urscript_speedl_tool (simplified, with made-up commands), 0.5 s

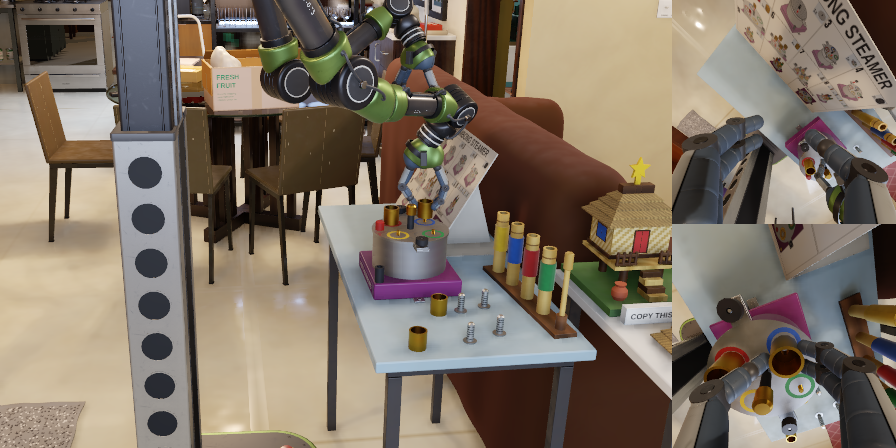R 213 563 1704, 7 100 1, 99 -6 -11, 27, tips 0 -22 145, 12 23 147, -12 22 146. L 206 379 1946, 0 100 1, 76 1 -65, 45, tips 0 32 146, 12 -30 147, -12 -31 147. Base. Camera 1501, 0 34 94, 100 -1 0

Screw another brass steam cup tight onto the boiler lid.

right: speedl(in_tool([-0.001, -0.001, 0.018, 0.00, 0.00, 0.00]), a=5)
right: rq_move(230)
right: set_thumb([0.000, 0.000, 0.000])
right: set_index([0.000, 0.000, 0.000])
right: set_middle([0.000, 0.000, 0.000])
left: speedl(in_tool([0.000, 0.000, 0.000, 0.00, 0.00, 0.00]), a=5)
left: rq_move(163)
left: set_thumb([0.000, 0.000, 0.000])
left: set_index([0.000, 0.000, 0.000])
left: set_middle([0.000, 0.000, 0.000])
set_base([0.000, 0.000, 0.000])
